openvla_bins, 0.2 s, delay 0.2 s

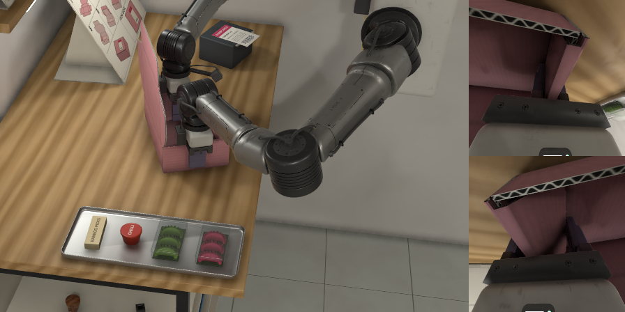R -146 -120 1960, -4 83 55, 27 54 -80, 62. L -89 9 1795, -5 79 61, 27 60 -76, 9. Base. Camera 1123, 5 -79 -60

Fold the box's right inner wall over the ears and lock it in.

127 124 130 147 125 133 64 128 128 128 128 128 128 0 128 128 128
